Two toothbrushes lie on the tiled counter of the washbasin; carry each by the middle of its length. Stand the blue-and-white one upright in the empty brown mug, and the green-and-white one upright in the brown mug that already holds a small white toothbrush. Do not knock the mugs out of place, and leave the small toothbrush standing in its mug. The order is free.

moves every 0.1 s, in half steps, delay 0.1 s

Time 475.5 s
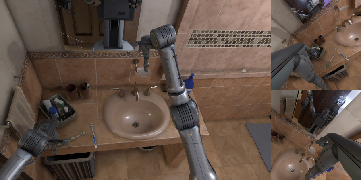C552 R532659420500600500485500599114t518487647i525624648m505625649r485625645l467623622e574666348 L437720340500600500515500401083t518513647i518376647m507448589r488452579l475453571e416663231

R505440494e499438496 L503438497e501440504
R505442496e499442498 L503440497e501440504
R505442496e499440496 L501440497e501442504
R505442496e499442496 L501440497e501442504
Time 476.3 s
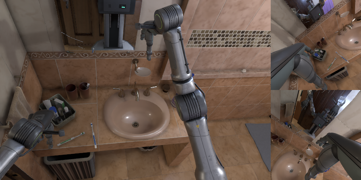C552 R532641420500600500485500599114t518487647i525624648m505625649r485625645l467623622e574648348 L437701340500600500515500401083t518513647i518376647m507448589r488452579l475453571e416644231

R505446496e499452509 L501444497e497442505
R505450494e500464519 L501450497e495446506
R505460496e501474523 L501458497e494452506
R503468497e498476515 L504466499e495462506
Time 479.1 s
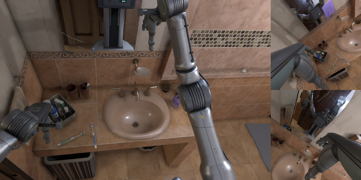C552 R532630420500600500485500599114t518487647i525624648m505625649r485625645l467623622e574639351 L437690340500600500515500401083t518513647i518376647m507448589r488452579l475453571e414632232

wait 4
L508510506498492486500t500497501i500510502
L513524515496484472500t500493501i500513502
L518536524494480460500t500490501i500515501
L520540530493478456500t500489500i500512500
L522544529492478454500t500490500i500511499
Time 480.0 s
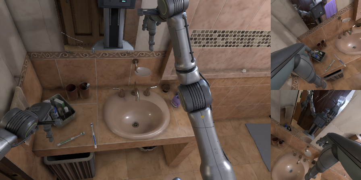C552 R532630420500600500485500599114t518487647i525624648m505625649r485625645l467623622e574639351 L439694343515599498522494403067t518504648i518391649m507448589r488452579l475453571e413633236

L522544529492478454500t500490500i500510494
L523546528493478452500t500490500i500510488
L523548526493478452500t500490496i501510484
L522550525493478452500t500489489i502509487
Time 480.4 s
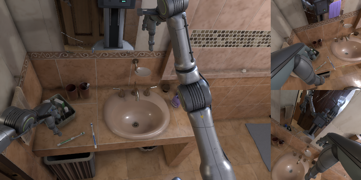C552 R532630420500600500485500599114t518487647i525624648m505625649r485625645l467623622e574639351 L444701348540591496530483406046t518491648i518406640m507448589r488452579l475453571e410634242

L522552523492476454500t500490484i501509493
L521550521492476454500t501491484i501509497
L520550519493476456500t501491490
L517548516493474456500t501491496i501506500
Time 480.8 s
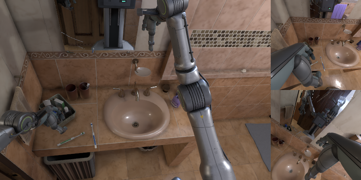C552 R532630420500600500485500599114t518487647i525624648m505625649r485625645l467623622e574639351 L448709352563578499536470412027t519478631i520418630m507448589r488452579l475453571e407638248

L516548512493474456500t501491499
L513548508493472456500
L513546507493472456500t501498499
L508544506491472457500t500499500
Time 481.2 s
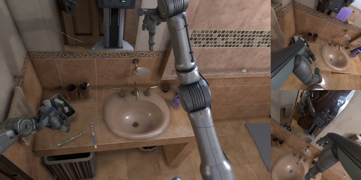C552 R532630420500600500485500599114t518487647i525624648m505625649r485625645l467623622e574639352 L451717355580560506539457419015t520468628i521422630m507449588r488452579l475453571e402644251

L507542502491470459500
L504540501489470459500t500499499i500503498m500500499r500500499l500500499
L503536497489468459500t500498500i500500499m500499500r500501500l501500500
L501534497490468461500r500501500
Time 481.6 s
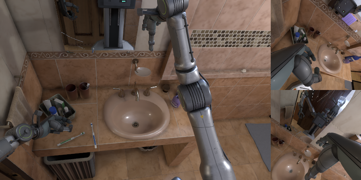C552 R532630420500600500485500599114t518487647i525624648m505625649r485625645l467623622e574639352 L452723357590540517539443427014t520467628i521423629m507449588r488452578l475453570e397650253

L500532494490468461500m500500501r500500501l500500501
L498532494488468462500r500499500
L496528493489468464500
L496520493490476474500
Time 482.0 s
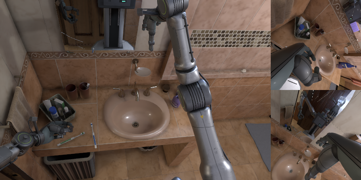C552 R532630420500600500485500599114t518487647i525624648m505625649r485625645l467623622e574639352 L452728358593521532537431438013t520466628i521422629m507448589r488452579l474453571e393656252

hold
hold
hold
hold
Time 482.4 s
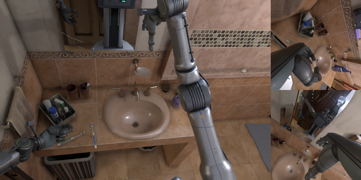C552 R532630420500600500485500599114t518487647i525624648m505625649r485625645l467623622e574639352 L452730358591514539535425444013t520466628i521422629m507448589r488452579l474453571e392659252

hold
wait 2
L501494496502498499500
L499494496501494496500
L496494499501488489500
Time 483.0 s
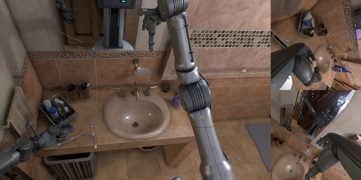C552 R532630420500600500485500599114t518487647i525624648m505625649r485625645l467623622e574639352 L452730358591514539536425444013t520466628i521422629m507448589r488452579l474453571e392659251

L492496500498480482500
L486498502498474473500
L484502501496468468500
L479508500495464464500
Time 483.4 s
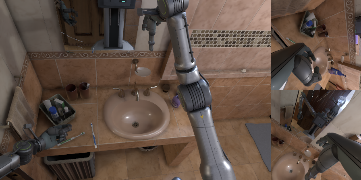C552 R532630420500600500485500599114t518487647i525624648m505625649r485625645l467623622e574639351 L449729360586503551533420449013t520466628i521422629m507449589r488452579l474453571e388666248

L478514496490462461500
L479522492487460458500e472588465
L482528489483462457500e474592464
L487534485481464460500e477594465
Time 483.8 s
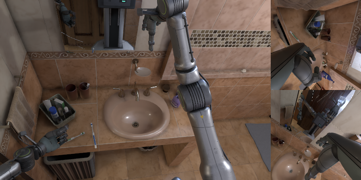C552 R532630420500600500485500599114t518487647i525624648m505625649r485625645l467623622e574639352 L445732361572489568523411460013t520466628i521422629m507449589r488452579l474453571e383680242

L492538481480470462500e482588470
L498538480479474467500e487578473
L502532479483480472500e492564480
L503524482485486478500
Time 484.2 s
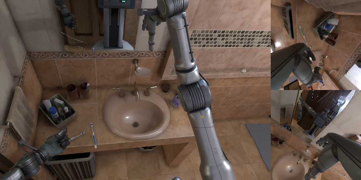C552 R532630420500600500485500599114t518487647i525624648m505625649r485625645l467623622e574639351 L443738359558484580510404473013t520466628i521422629m507449589r488452579l474453571e381694237

L504516486489492485500
L503508491493496492500
hold
hold
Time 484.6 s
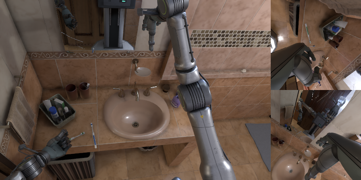C552 R532630420500600500485500599114t518487647i525624648m505625649r485625645l467623622e574639352 L443741358554484583505403478013t520466628i521422629m507449589r488452579l474453571e380699236

hold
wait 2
L505508490493492490500
L506520486485486478500
L512530484477480467500
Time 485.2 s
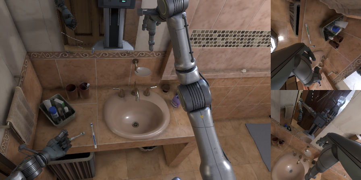C552 R532630420500600500485500599114t518487647i525624648m505625649r485625645l467623622e574639352 L444742358552484584503402480013t520466628i521422629m507449589r488452579l474453571e380702235

L512534484472478465500
L516536485472478465500
L517536488470478465500
L516534491470476465500
